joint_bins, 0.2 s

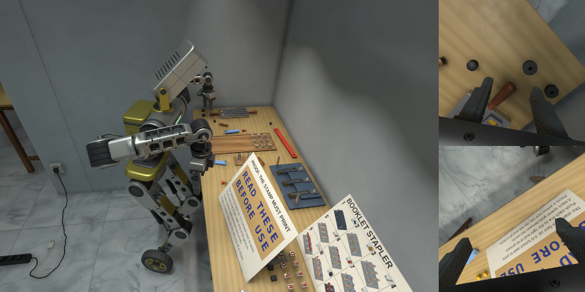R joints 3 123 20 112 129 -95 29, 317 -340 324, 0 0 -100, 0 100 0, 110. L joints 103 138 -99 120 81 -94 34, 116 542 84, 0 0 -100, -78 62 0, 50. Torso joints 370. Base. Camera 499 -982 1009, -15 77 -63, 98 22 4

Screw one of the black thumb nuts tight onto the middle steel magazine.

128 128 128 128 128 128 128 255 124 143 126 130 125 135 112 115 128 128 128 128
